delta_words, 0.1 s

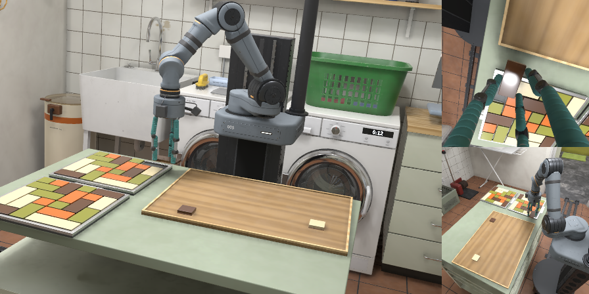R -132 514 1629, 1 100 0, 68 -1 -74, 58. Camera 573, 3 27 96, 100 -9 0

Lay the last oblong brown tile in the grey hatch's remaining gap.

R left 32 down 7 away 22 cw 1 close 9
